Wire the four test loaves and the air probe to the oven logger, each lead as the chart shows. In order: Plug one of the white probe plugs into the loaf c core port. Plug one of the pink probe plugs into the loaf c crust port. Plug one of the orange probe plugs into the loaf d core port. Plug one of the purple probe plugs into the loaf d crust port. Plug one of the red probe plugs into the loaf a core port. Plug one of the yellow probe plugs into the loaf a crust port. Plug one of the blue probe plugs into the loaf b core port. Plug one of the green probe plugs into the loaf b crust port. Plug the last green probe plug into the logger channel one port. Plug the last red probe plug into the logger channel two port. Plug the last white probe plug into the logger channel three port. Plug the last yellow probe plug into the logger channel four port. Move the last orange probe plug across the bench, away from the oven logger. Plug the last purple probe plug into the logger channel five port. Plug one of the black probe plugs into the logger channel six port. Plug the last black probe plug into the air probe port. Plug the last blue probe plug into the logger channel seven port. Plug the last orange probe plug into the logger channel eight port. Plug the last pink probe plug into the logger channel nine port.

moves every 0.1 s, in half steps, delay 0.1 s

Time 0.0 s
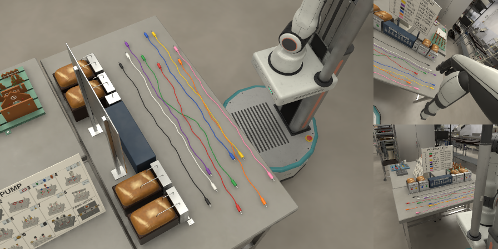C560 R523800598500600501407500464136t521485675i530648677m506649678r482650673l460647646e637741556

hold
Ri499500500m500498500
Ri497500500m500473498r500485502l500497502
Ri494500500m501437479r501441491l502469509
Ri493500499m502424446r502417458l509424494
Rm503448440r503433425l510416454
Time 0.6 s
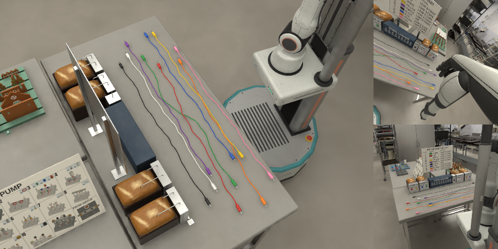C560 R523801598500600501407500465109t521484675i524647677m507582652r483585659l464605654e637741556

Rm502480459r502472437l506449436
Rm501496485r501496469l501488453
R500500500m500499492r501500493l500501483
Rm500500494r501500497l500502494
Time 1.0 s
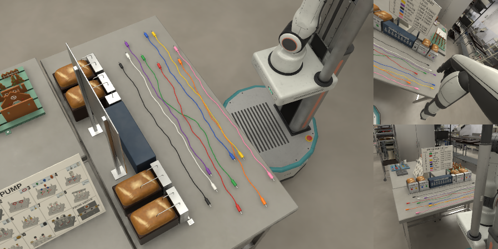C560 R523800598500600501407500465097t521484675i522643678m509562610r486557596l469554589e637741556

Rr500500498l501501496 B505498505
Rl501500497 B517492518
Rl501500498 B531486532
B541482542
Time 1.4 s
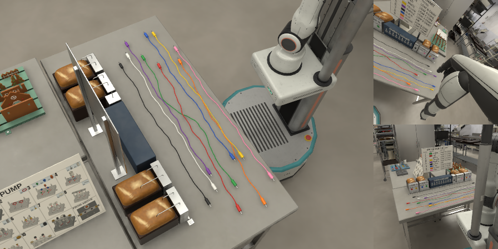C560 R517800593499600501408499461097t521484675i522643678m509562606r486557594l470555586e630741556

B542481543
B535484537
B523489525
hold
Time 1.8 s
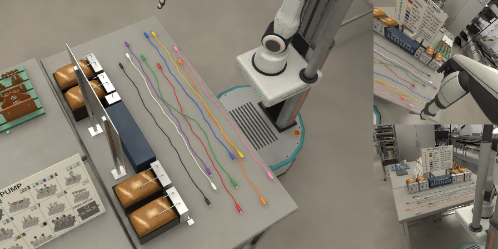C560 R494801577501600501414501450097t521484675i522643678m509562606r486557594l470555585e614741555

hold
hold
hold
hold
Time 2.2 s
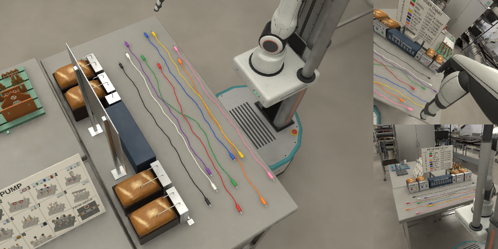C560 R494800577500600501414500450097t521484675i522643678m509562606r486557594l470555585e614741555

hold
hold
R498508496496510490500t500504501i500498500
R494516492490520478500t500509501i500492500
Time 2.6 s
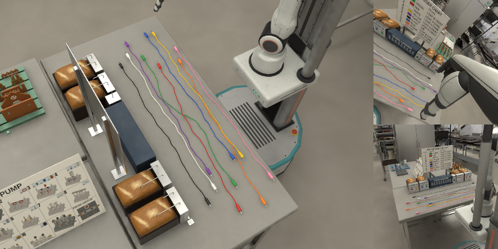C560 R494801577501600500413501450097t521484675i522643678m509562606r486557594l470555585e613741555

R490518490489524474500t500514501i500492499
R490518490491524474500t500513500i500493498
R490516490492524476500t500512500i500492499
R488518490494526476500t500512500i500488500
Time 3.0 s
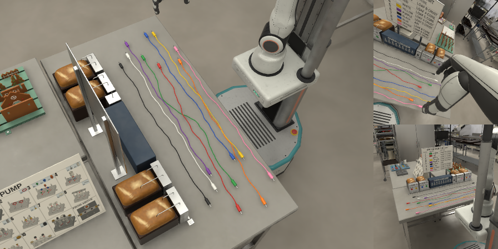C560 R493805574521597489407517469072t522502676i522630678m509562606r486557594l470555585e605741559

R488518490496526478500t500513500i500486500
R488518492496526478500t500512500i500486498
R488518492498528478500t500510499i500487489
R486518492498528480500t500509494i501487481
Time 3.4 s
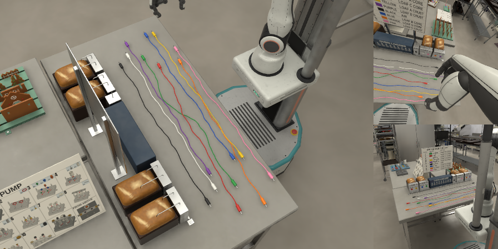C560 R491809572535592480406533488047t522518676i522610674m509562606r486557594l470555585e597742561

R484518492500528480500t500510487i502489483
R484520494502528480500t501508485i502490491
R484520492502528480500t500503491i501490497
R484520492504530482500t501506490i500494499
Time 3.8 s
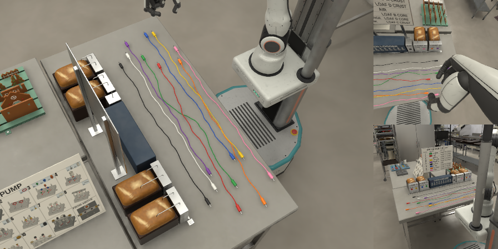C560 R487813570543585471412547508028t523529661i524595657m509562606r486557594l470555585e589743563

R482520494504530482500t502511494i501495500
R482520494504530484500t502510495i501496500
R480522494508530484500t501508499
R480522494508530484500t500503500i500498500
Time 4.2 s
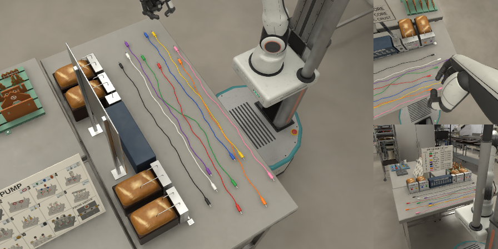C560 R483818569546581463424558530014t524540655i525590656m509562605r486557594l470555585e582746563

R478524494508530486500
R480522496510530488500t500502500
R480522496512532488500t500499500
R480524496510530488500t500502499i500496499m500500499r500500499l500500499
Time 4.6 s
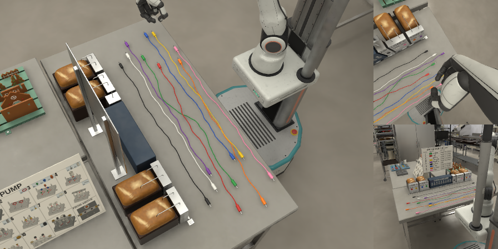C560 R478823567545578457440562551012t524542655i525589657m509562605r486557594l470555585e574748563

R478526498512530490500t500502500i500499500m500501500r500501500
R478526498514532490500t500503499i500498499m500500499r500500499
R478524498514532492500t500502500i500501500m500500501r500500501
R478524498514530492500t500501500l501500500
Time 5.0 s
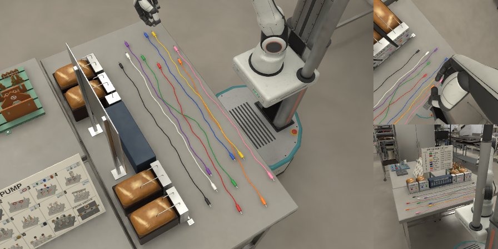C560 R472829567540579454460560569009t524545654i525587656m509562605r486557593l470555584e567752563

R478524498514530494500
R478526498516532494500
R480526500516532496500
R478526500516530498500
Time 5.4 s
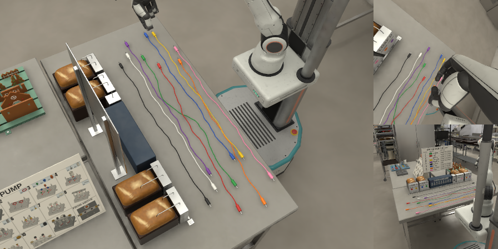C560 R467834567533582454479554582009t524545654i525588656m509562605r486557594l470556584e560756561

R480524500518530498500
R480524500518530498500
R480524500518530500500
R480522502518530502500
